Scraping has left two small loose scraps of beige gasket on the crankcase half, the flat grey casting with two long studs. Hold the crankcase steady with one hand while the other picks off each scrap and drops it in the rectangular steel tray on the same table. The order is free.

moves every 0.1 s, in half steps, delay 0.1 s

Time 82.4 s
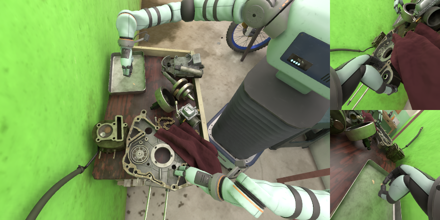C562 R465646374499600492485492401000t514531590i516546592m505537561e530609435 L523643267484599506592517465053t513494604i517429605m503428605e623609250

R499538510
R502518504
R503504503
hold
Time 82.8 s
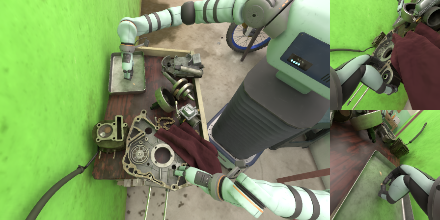C562 R464654376499600492485492401000t514531590i516546592m505537561e531612435 L523643267484599506592517465053t513494604i517429605m503428605e623609250

hold
Lt502477497i500512499
hold
hold
R504496498
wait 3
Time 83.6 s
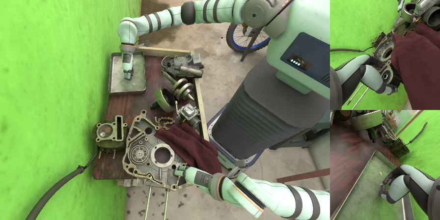C562 R465654376499600493485493401000t514531590i516546592m505537561e531612435 L523643267484599506592517465053t513494604i517429605m503428605e623609250

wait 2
Rt500499500i500501500
Rt500498500i500502500
Rt500495500i499505500
Rt500491500i499510500m500500501
hold
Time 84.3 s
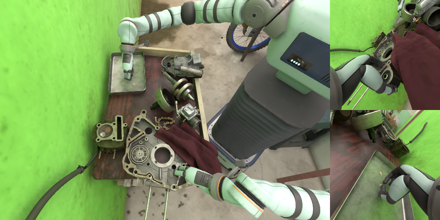C562 R465654376499600493485493401000t514529590i515548592m505537561e531612435 L523643267484599506592517465053t513494604i517429605m503428605e623609250

hold
Rt500498500
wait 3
R502494501
R502492501
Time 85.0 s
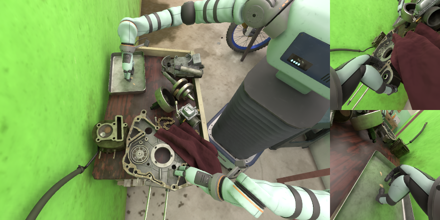C562 R465654376499600493485493401012t514522590i515557592m505537562e531612435 L523643267484599506592517465053t513494604i517429605m503428605e623609250

R503486500
R503480500
R503472500
R503464500e493490496
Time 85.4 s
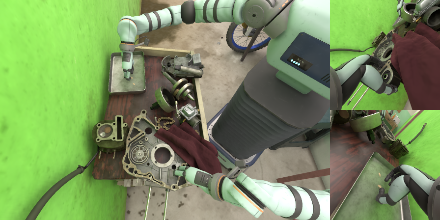C562 R464652376499600493485493401012t514522590i515557592m505537562e531611435 L523643267484599506592517465053t513494604i517429605m503428605e623609250

R503466500e493492496
hold
R502494501
hold
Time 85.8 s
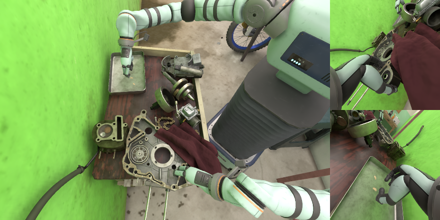C562 R465646376499600493485493401012t514522590i515557592m505537562e530609436 L523643267484599506592517465053t512493604i517428605m503428605e623609250

hold
R503486500 Lt501488500i500506500m500503500
R503474500 Lt500501500i500501500m500501500
R503466500 Li500499500m500499500
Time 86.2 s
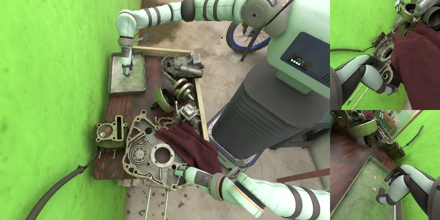C562 R464645376499600493485493401012t514522590i515557592m505537562e530609436 L522643267484599506592517465053t512494604i517428605m503428605e623609250

R504460501 Lt500501500i500498500m500498500
R507452501 Lt500501500i500497500m500497500
R510446501 L503494500t500501500i500497500m500496500
R514444502 L503480500t500507500i500492500m500492500
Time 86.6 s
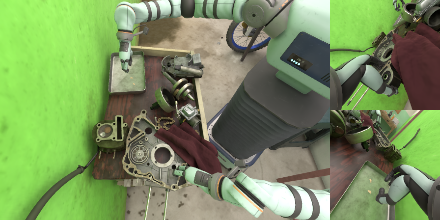C562 R465638376499600493485493401012t514522590i515557592m505537562e530605437 L522643267484599506592517465058t512497604i517427605m503427605e623609250

R517448502 L504460501t501510500i500490500m500490500
R516454503 L510438501t501508500
R513462503 L516422500
R511470502 L528418498
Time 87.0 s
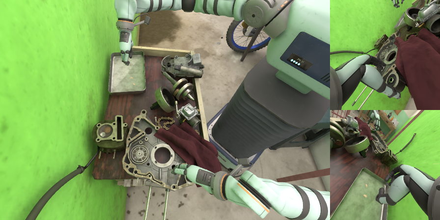C562 R467627376499600493485493401012t514522590i515557592m505537562e530600440 L523635267484599506592517465077t513506604i517416605m503417606e623606248

R510476501 L538422499t500499500
R507486501 L538438501
L531454500
L517474499
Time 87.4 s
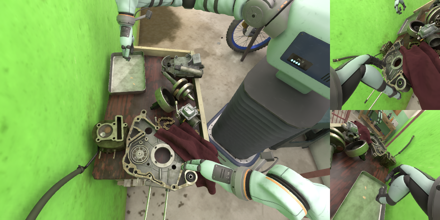C562 R469623377499600493485493401012t514522590i515557592m505537562e530598441 L529620267484599506592517465078t513506605i517416605m503416606e627598242

R503496500
hold
hold
hold
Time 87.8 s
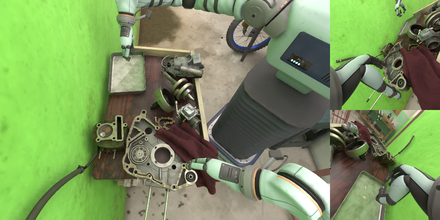C562 R469623377499600493485493401012t514522590i515557592m505537562e530598441 L531617267484599506592517465078t513506604i517416605m503416606e628597241

hold
hold
hold
hold
